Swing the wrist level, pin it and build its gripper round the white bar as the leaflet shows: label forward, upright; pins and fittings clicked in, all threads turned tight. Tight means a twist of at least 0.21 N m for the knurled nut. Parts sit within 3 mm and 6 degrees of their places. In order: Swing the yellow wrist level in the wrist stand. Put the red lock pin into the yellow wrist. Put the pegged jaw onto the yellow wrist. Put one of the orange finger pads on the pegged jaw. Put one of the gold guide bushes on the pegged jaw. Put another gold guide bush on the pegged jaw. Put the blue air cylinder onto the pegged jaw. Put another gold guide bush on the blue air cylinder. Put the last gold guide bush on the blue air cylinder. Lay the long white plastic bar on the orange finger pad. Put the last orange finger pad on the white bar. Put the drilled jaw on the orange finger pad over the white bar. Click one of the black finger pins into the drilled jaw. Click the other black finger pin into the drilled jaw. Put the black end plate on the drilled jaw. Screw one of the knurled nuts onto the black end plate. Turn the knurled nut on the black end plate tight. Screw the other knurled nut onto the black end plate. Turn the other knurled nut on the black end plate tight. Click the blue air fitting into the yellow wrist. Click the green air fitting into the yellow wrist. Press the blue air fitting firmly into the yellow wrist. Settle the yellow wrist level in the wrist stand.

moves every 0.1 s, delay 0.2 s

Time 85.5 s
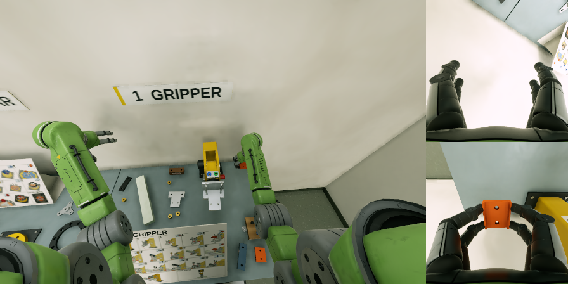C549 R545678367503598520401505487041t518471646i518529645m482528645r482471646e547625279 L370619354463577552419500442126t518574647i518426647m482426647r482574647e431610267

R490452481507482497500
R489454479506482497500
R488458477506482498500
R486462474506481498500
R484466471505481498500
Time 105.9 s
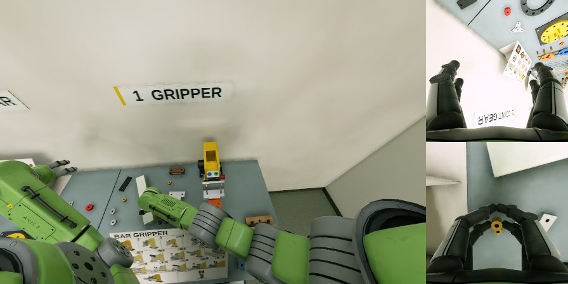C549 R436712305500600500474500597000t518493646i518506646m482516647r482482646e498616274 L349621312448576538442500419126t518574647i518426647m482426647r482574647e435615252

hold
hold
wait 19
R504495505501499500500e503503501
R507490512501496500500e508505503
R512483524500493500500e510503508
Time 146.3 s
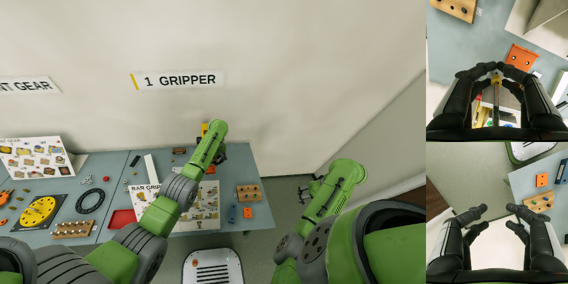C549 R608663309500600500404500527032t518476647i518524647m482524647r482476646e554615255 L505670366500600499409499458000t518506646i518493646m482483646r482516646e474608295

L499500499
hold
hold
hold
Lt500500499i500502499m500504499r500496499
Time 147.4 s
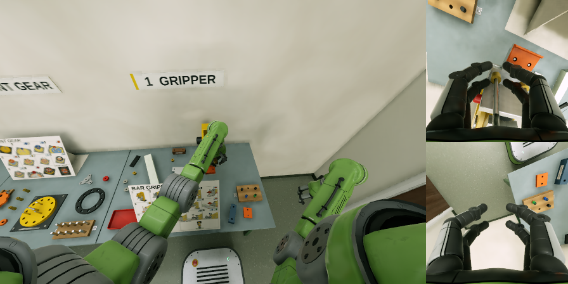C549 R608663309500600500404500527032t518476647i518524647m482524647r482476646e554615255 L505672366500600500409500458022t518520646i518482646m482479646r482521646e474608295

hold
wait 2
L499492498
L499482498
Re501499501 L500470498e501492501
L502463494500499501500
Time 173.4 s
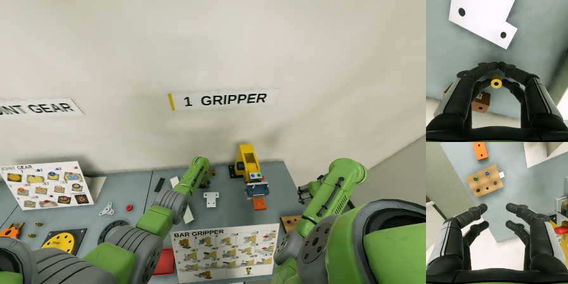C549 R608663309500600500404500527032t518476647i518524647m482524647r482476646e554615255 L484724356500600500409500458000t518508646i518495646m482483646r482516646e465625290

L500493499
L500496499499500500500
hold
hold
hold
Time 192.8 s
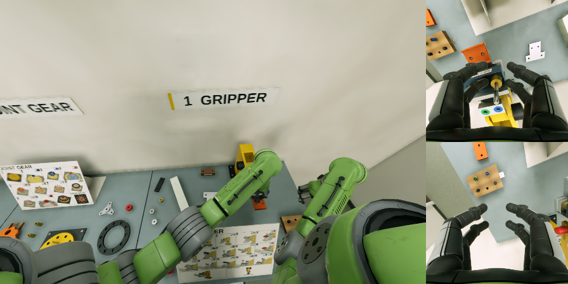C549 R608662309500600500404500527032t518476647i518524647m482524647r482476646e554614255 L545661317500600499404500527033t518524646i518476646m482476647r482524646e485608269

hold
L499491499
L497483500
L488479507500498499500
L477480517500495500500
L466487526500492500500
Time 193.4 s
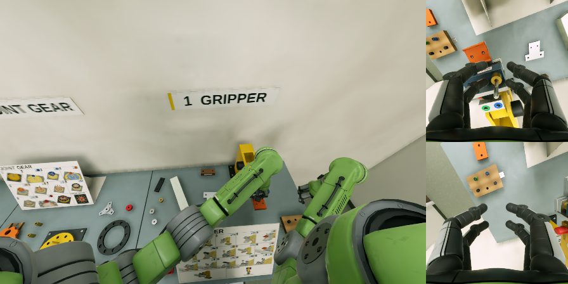C549 R608662309500600500404500527032t518476647i518524647m482524647r482476646e554614255 L545658317500600499404501527033t518524647i518476646m482476647r482524646e485606269

L459495532500491500500t500502499i500498500m500500499r500502500
L455499534500491500500
L454499533500490501500t500501500
L453499529500490501500m500499500
L451499525501490501500
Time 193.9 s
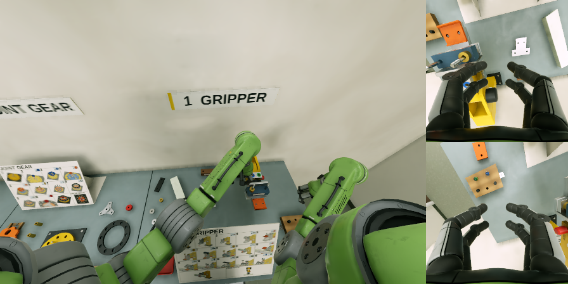C549 R608662309500600500404500527032t518476647i518524647m482524647r482476646e554614255 L527653331501600499401501514035t518526646i518474646m482475647r482525646e478604274

L448499520501490501500
L445499515500490501500
L444499511500490500500
L444500507501490500500
L444501505501490501500
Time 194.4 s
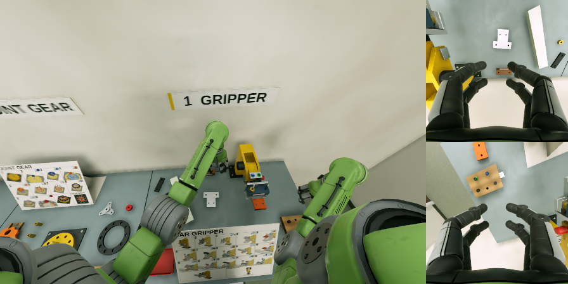C549 R608663309500600500404500527032t518476647i518524647m482524647r482476646e554614255 L501653344501600499400501495036t518526647i518474646m482474646r482526646e467605276

L444501503500490501500
L444505501500490501500
L445510499500490501500
L447517497500489501500
L450523494500488501500
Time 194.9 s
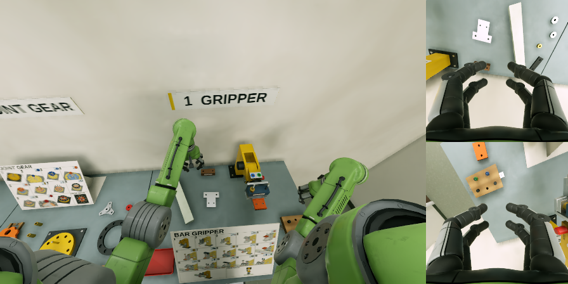C549 R608662309500600500404500527032t518476647i518524647m482524647r482476646e555614255 L471654347501600500403501477036t518526647i518474646m482474646r482526646e456606273

L454531490500488501500
L459536488500489501500
L465541485500490501500
L470544484501490501500
L474546482501490501500
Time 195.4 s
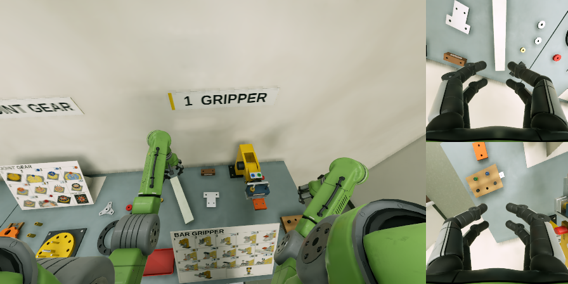C549 R608662309500600500404500527032t518476647i518524647m482524647r482476646e555614255 L446668344501600499410500457036t518526647i518474646m482474646r482526646e449614268

L477547482501490501500
L478549481501490501500
L478548482501491501500
L478548482500491501500
L479545483501491501500
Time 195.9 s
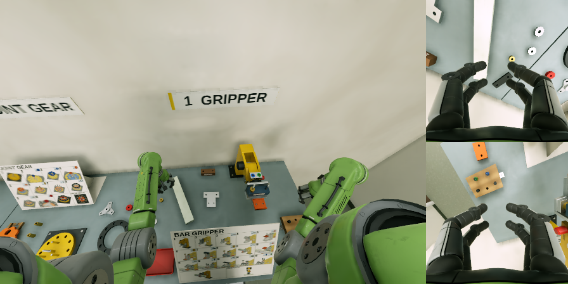C549 R608662309500600500404500527032t518476647i518524647m482524647r482476646e555614255 L431695335500600500420500440036t518526647i518474646m482474646r482526646e446626259

L484537486501493500500
L489527490501495500500
L494518495501497501500
L498511497
L500505498
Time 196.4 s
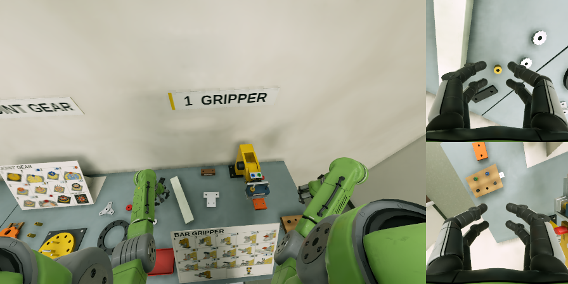C549 R608662309500600500404500527032t518476647i518524647m482524647r482476646e555614255 L422714328500600500428500430036t518526647i518474646m482474646r482526646e445630257

hold
L500500500500500500500
L500499500
hold
hold
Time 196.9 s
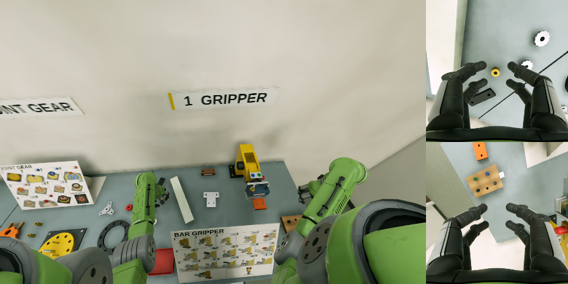C549 R608662309500600500404500527032t518476647i518524647m482524647r482476646e555614255 L421717328500600500429500430036t518526647i518474646m482474646r482526646e444631257

hold
hold
L501500499
hold
hold
L500499499
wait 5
L500504500e499495504
Re500497500 L499510501e498497506
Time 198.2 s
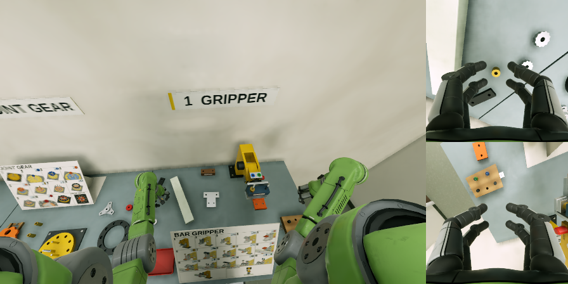C549 R608662309500600500404500527032t518476647i518524647m482524647r482476646e555614255 L422717328500600500429500430036t518526647i518474646m482474646r482526646e444631257

L499516502
L499519501t500497500i500502500m500502500r500498500
L499517501t500495500i500504500m500505500r500496500
L500515499t500495500i500504500r500496500
L501510498t500495500i500504500m500505500r500496500
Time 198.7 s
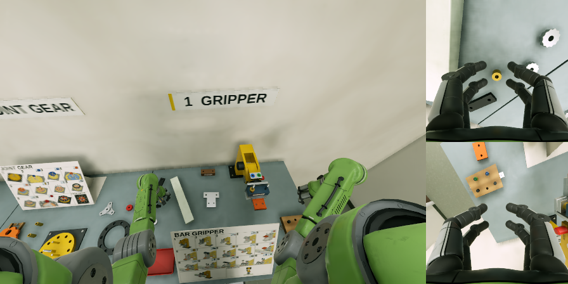C549 R608663309500600500404500527032t518476647i518524647m482524647r482476646e555614255 L422724329500600500429500430035t518525647i518474646m482474646r482526646e443632261

L500506498t500495500i500504500m500505500r500496500
L500503499t500495500i500504500m500505500r500496500
Lt500495500i500504500m500505500r500496500
L500499500t500495500i500504500m500505500r500496500
Lt500495500i500504500m500502500r500496500
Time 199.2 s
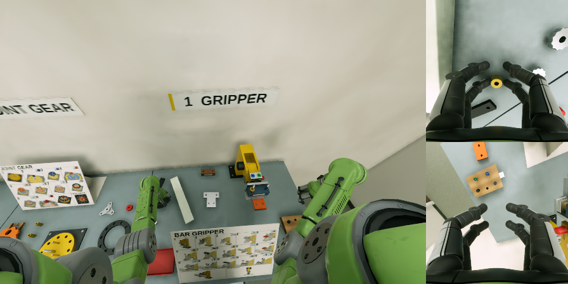C549 R608663309500600500404500527032t518476647i518524647m482524647r482476646e555614255 L422729328500600500429500430020t518516647i518480646m482482647r482520646e443633262

Lt500495500i500504500m500499500r500501500
Lt500495500i500504501r500501500
Lt500495500i500504501
Lt500496500i500505500m500501500
Li500506500
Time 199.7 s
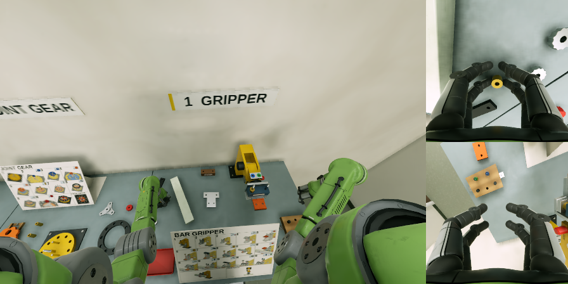C549 R608663309500600500404500527032t518476647i518524647m482524647r482476646e555614255 L422729329500600500429500430007t518508647i518486647m482483647r482519647e443633262

Li500506500
Li500506500
Lt500495498i500506497m500507498r500493498
L500497499i500506496m500508497
L500494499t500496498i500504497m500506498r500494498
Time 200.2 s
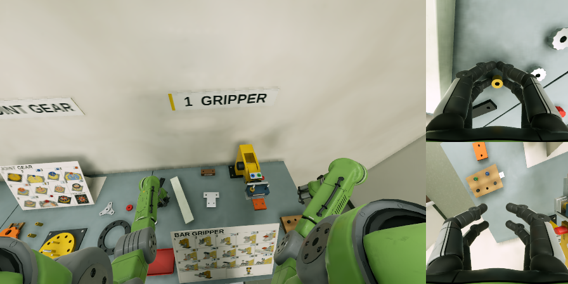C549 R608663309500600500404500527032t518476647i518524647m482524647r482476646e555614255 L422729329500600500429500430000t518505647i518492648m482483647r482519647e443633262

L500489499
L500486499
L500485499
L500486499
L499489499
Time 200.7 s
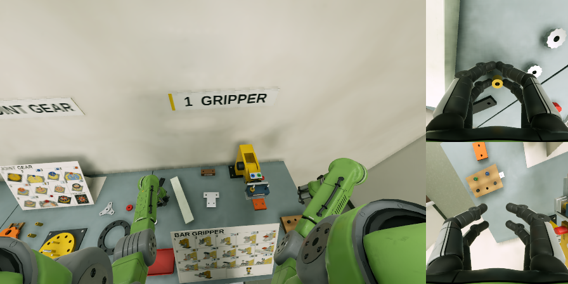C549 R608663309500600500404500527032t518476647i518524647m482524647r482476646e555614255 L422725329499600500429500430000t518504646i518492647m482485647r482518647e444632261

L499493499
hold
L500499500i500504498
hold
hold
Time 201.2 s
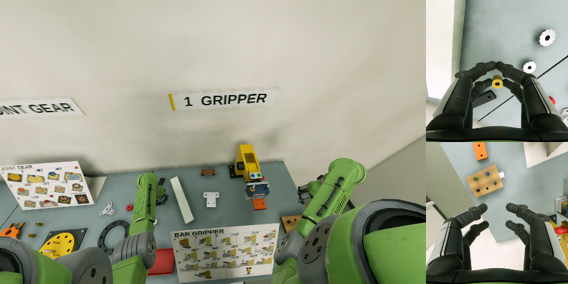C549 R608663309500600500404500527032t518476647i518524647m482524647r482476646e555614255 L422720328500600500429500430000t518504646i518492647m482485647r482518647e444631259

L500499499
hold
L501498500
L505494502500501499500
L511488505500502499500t500498498
L520478511500504500500i500504498
L528469516500506500500t500498499
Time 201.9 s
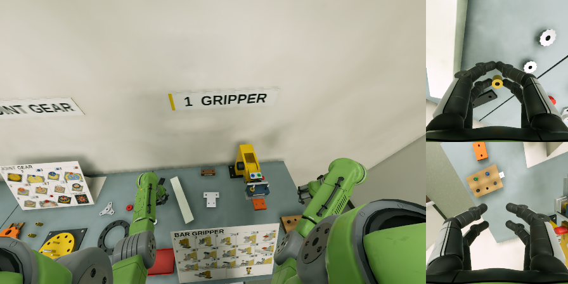C549 R608663309500600500404500527032t518476647i518524647m482524647r482476646e555614255 L423719329500600500428500430000t518504646i518491647m482485647r482518647e444631260

L534464518500508500500
L536463519500509500500
L537462519499508499500
L536462519499508499500
L537462518499509499500
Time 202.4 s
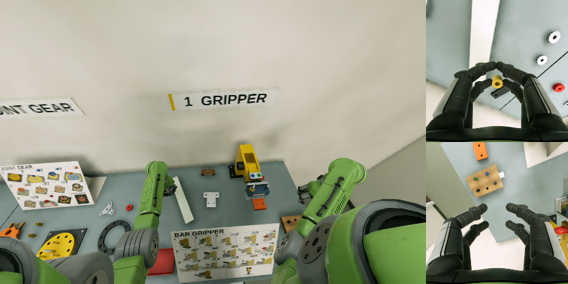C549 R608663309500600500404500527032t518476647i518524647m482524647r482476646e555614255 L437704337499600500421500439000t518504646i518492646m482485647r482518647e447626262

L539463517499509499500
L541464515500509499500
L542464512500509499500
L544466509499509499500
L545467507499509499500
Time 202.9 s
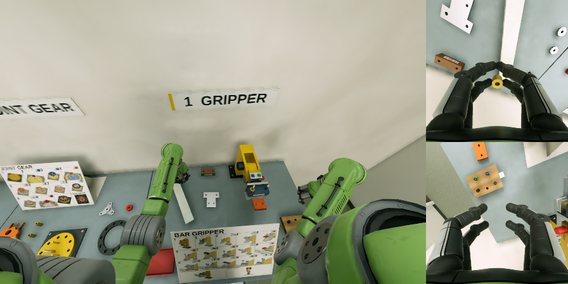C549 R608663309500600500404500527032t518476647i518524647m482524647r482476646e555614255 L458684347500600500412500452000t518504646i518492646m482485647r482518647e452618270

L546469505500509500500
L547470502500509500500
L548472499500510499500
L549473498500510499500
L549475495499510499500
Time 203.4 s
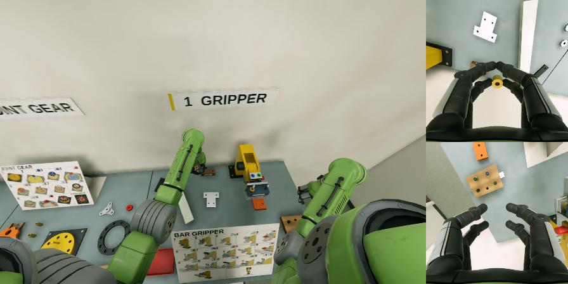C549 R608663309500600500404500527032t518476647i518524647m482524647r482476646e554614255 L482668351500600499406499467000t518504646i518492646m482485647r482518647e461609277

L549476492499510500500
L549478489500510500500
L550480486501510499500
L549482482500510499500
L549484478500510499500t500498499
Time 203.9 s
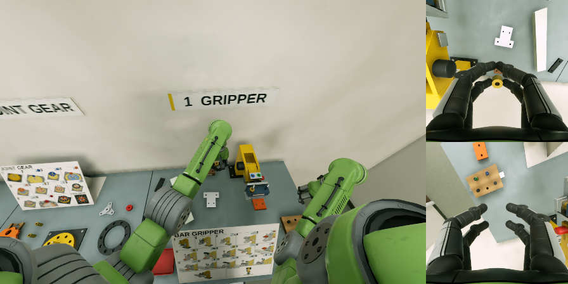C549 R608663309500600500404500527032t518476647i518524647m482524647r482476646e554614255 L509655348499600499401499485000t518504646i518492646m482485647r482518647e472601281

L548486475500510500500
L547488473501511500500
L546490470501511499500
L545492468500510499500
L544492468500510499500
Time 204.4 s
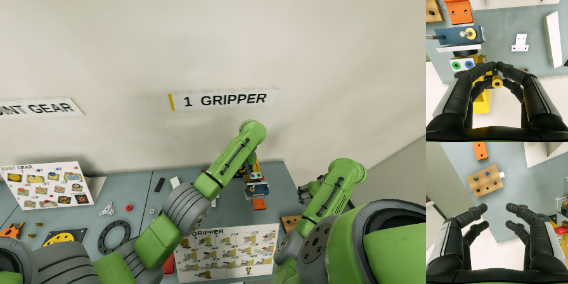C549 R608663309500600500404500527032t518476647i518524647m482524647r482476646e554614255 L535647337499600500400499505000t518505646i518492646m482485647r482518647e485594279

L542493469501510500500
L536495473501509500500
L528496478500507499500
L516501487500504499500
L506505494
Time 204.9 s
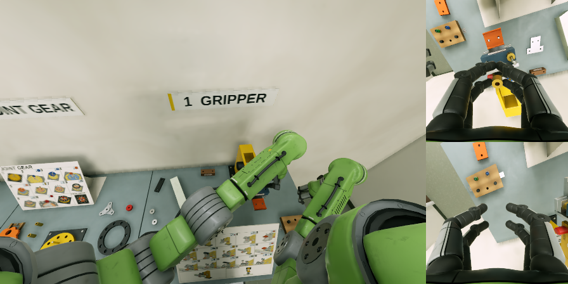C549 R607663309500600500404500527032t518476647i518524647m482524647r482476646e554614255 L558644321498600501403498523000t518505646i518492646m482485647r482518647e497590275

hold
hold
hold
hold
hold
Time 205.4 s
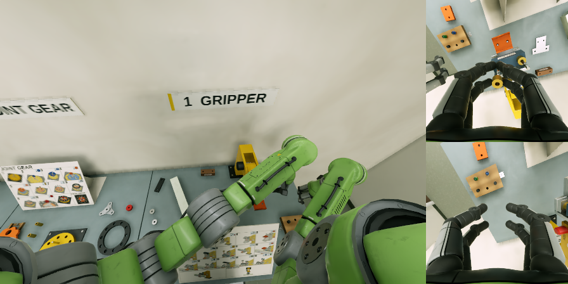C549 R607663309500600500404500527032t518476647i518524647m482524647r482476646e554614255 L563645318499600501403499526000t518505646i518492646m482485647r482518647e499590274

L499500498
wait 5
L499499499
hold
hold
Li500503498
hold
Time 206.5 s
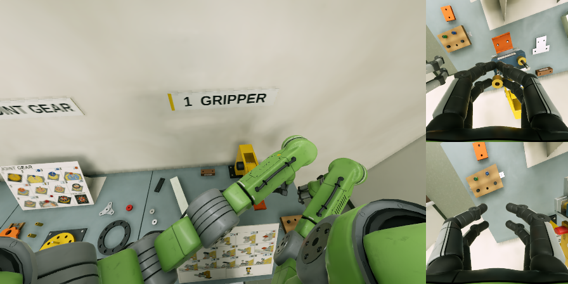C549 R607663309500600500404500527032t518476647i518524647m482524647r482476646e554614255 L563645318499600501403499526000t518504646i518491646m482485647r482518647e499590274

L498499498
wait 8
L498501500i500504499
L498503500
L498505500500501499500
L498505499
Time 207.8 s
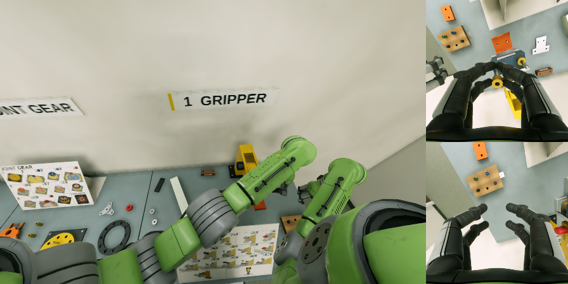C549 R607663309500600500404500527032t518476647i518524647m482524647r482476646e554614255 L562646318499600501403499526000t518504646i518491646m482485647r482518647e499591274

L498506499500500500500
L499506499
L499507499
L499508499
L499508499
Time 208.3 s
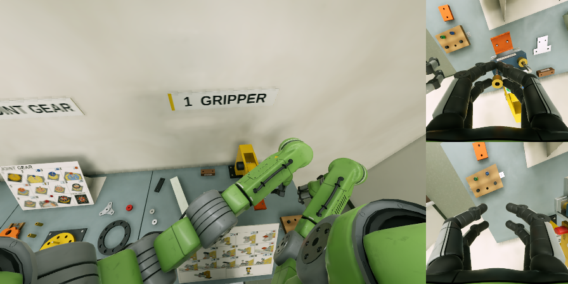C549 R607663309500600500404500527032t518476647i518524647m482524647r482476646e554614255 L562649318500600501404499527000t518504646i518491646m482485647r482518647e499592274

L499508499
L499507498
L499505498
hold
hold
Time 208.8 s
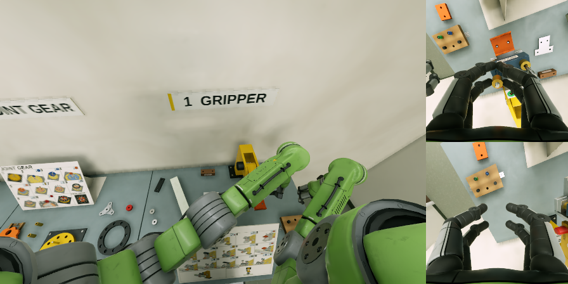C549 R607663309500600500404500527032t518476647i518524647m482524647r482476646e554614255 L562654318500600501404499527000t518504646i518491646m482485647r482518647e499595274

hold
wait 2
L499506499
L499513499
L498516499
L499514499
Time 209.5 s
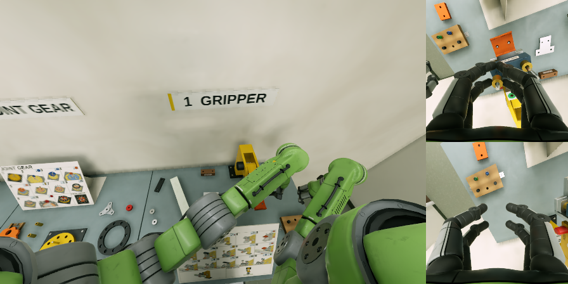C549 R607663309500600500404500527032t518476647i518524647m482524647r482476646e554614255 L562656318499600501404499527000t518504646i518491646m482485647r482518647e499596274

L499512499
L499507498
L499503498
hold
hold
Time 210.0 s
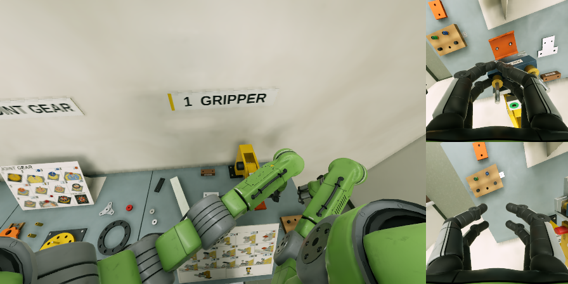C549 R607663309500600500404500527032t518476647i518524647m482524647r482476646e554614255 L562662318499600501404499527000t518504646i518491646m482485647r482518647e498599274

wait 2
Lt500500499i500502499m500504499r500496499
Lt500508500i500495500m500499499r500500499
Lt500517501i500486501m500493500r500505500
Lt500518501i500484501m500492500r500506500
Lm500493500
Li500495500
Lt500501500i500499500
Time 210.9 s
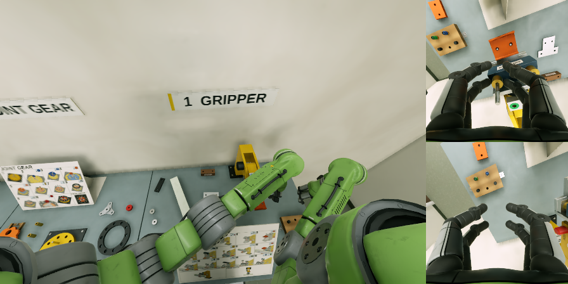C549 R607663309500600500404500527032t518476647i518524647m482524647r482476646e554614255 L562662318500600501404499527024t518520647i518480647m482480647r482521646e498599274

hold
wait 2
L499492499
L499482499
L499469499500499500500
L498459500500497500500
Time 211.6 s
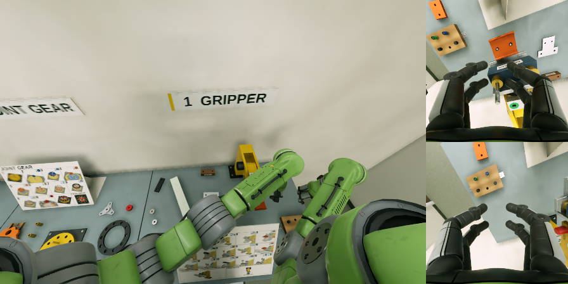C549 R607663309500600500404500527032t518476647i518524647m482524647r482476646e554614255 L562661318500600501404499527033t518524647i518476647m482476646r482524647e498599274

L493453503500495500500
L486454509500494500500t500503500i500497500m500497500r500503500
L475468520500493500500t500508500i500492500m500491500r500509500
L464485531499493500500t500513500i500487500m500487500r500514500
L457496535499493501500t500514500i500485500m500485500r500515500
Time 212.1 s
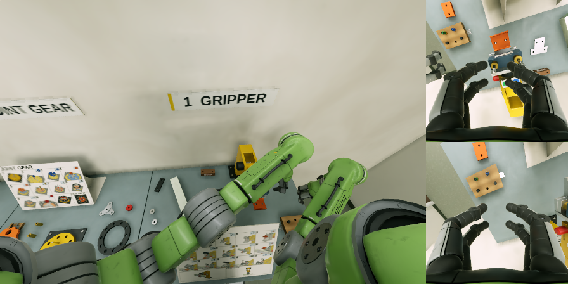C549 R607663309500600500404500527032t518476647i518524647m482524647r482476646e554614255 L560641320500600501402500521034t518525647i518475647m482475646r482525647e497588274

L456498536500493501500m500490500
L457500535500493500500
L458500534500494500500
L457503531501494501500
L454507528501493501500
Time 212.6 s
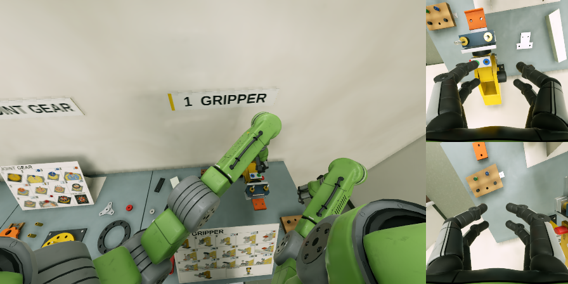C549 R608663309500600500404500527032t518476647i518524647m482524647r482476646e554614255 L539638338500600500400500508067t518541647i518459647m482459646r482541647e487587281

L453513524500492500500
L453517520500492500500
L453523513501492501500
L454528506501492501500
L457533499500493500500
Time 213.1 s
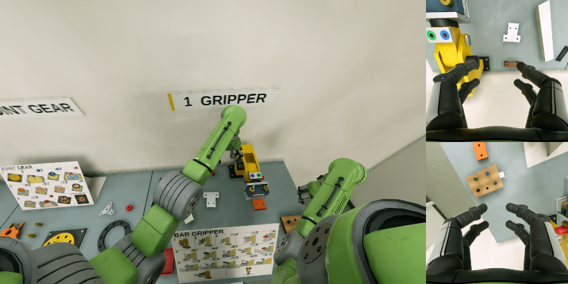C549 R608663309500600500404500527032t518476647i518524647m482524647r482476646e554614255 L516643353500600500400500495068t518542647i518458647m482459646r482542647e477591287

L460536493500493500500
L462538488501493500500
L464540485501493500500
L466540484500494500500
L466540484500494501500
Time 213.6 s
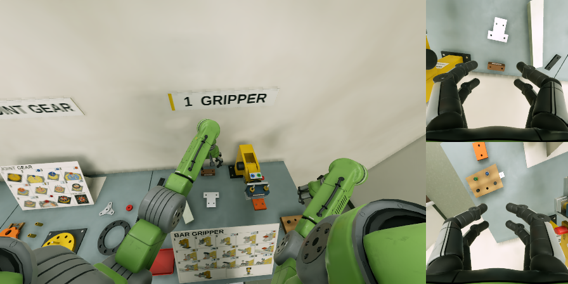C549 R608663309500600500404500527032t518476647i518524647m482524647r482476646e554614255 L494661353500600500402500481068t518542647i518458647m482459646r482542647e465603280

L466541484500494501500
L466541484500494500500
L466540484500493500500
L466540483500493500500
L467540483501494500500
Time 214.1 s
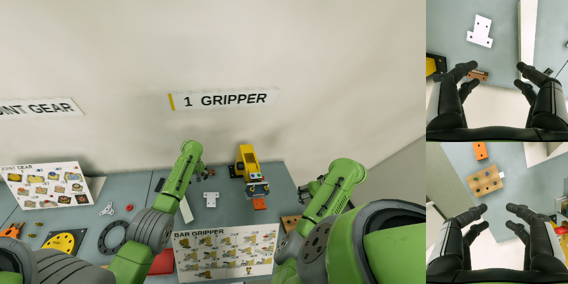C549 R608663309500600500404500527032t518476647i518524647m482524647r482476646e554614255 L476683345500600500405500470068t518542647i518458647m482459646r482542647e457614270

L467540484501494501500
L467540484500494501500
L469538485500494500500
L475531488501495500500
L482523491501497501500
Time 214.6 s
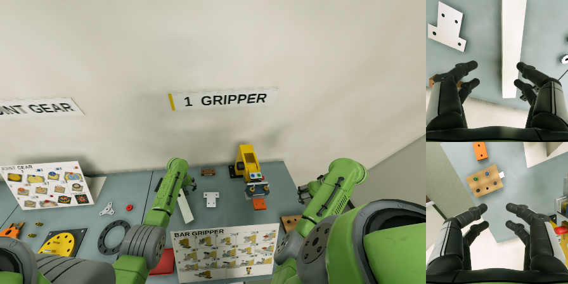C549 R608663309500600500404500527032t518476647i518524647m482524647r482476646e555614255 L458705337500600500409500459068t518542647i518458647m482459646r482542647e452623263

L491515495
L496509497
L499504499
hold
hold
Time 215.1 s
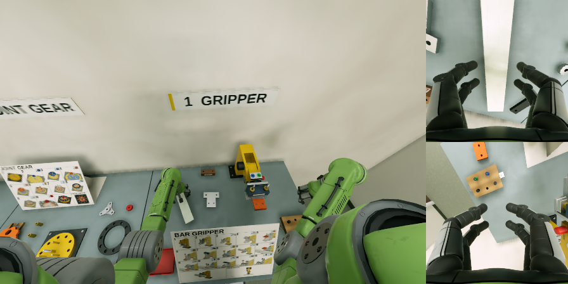C549 R608663309500600500404500527032t518476647i518524647m482524647r482476646e555614255 L450716333500600500411499454068t518542647i518458647m482459646r482542647e450627261

hold
hold
L500500499
L501500500
hold
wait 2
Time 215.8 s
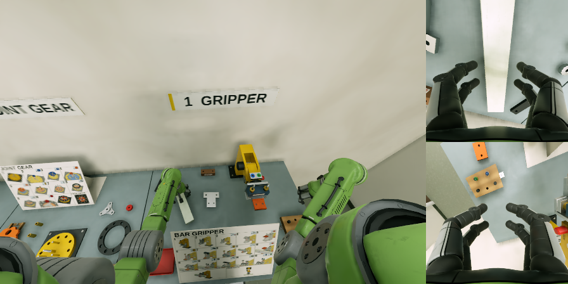C549 R608663309500600500404500527032t518476647i518524647m482524647r482476646e555614255 L450717333499600500411499455068t518542647i518458647m482459646r482542647e450627261

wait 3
L499505500500499499500
L499510501
L499515501
L499518501t500497500i500502500m500503500r500497500
L499518500t500491500i500508500m500508500r500492500
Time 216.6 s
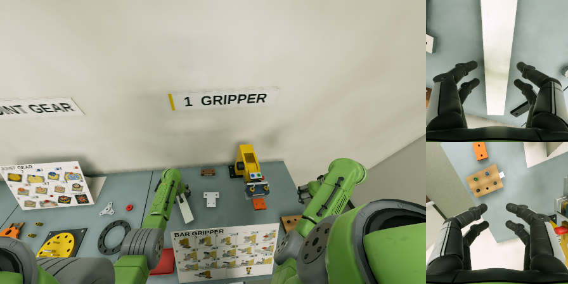C549 R608663309500600500404500527032t518476647i518524647m482524647r482476646e555614255 L450720334500600500411500454068t518542647i518458647m482459646r482542647e450627262

L500516499t500488500i500512500m500512500r500488500
L500511499t500493500i500512500m500511500r500489500
L500506499t500491498i500514497m500514498r500486498
L500503499t500478493i500530490m500530490r500470490
Lt500466486i500544479m500545479r500455479
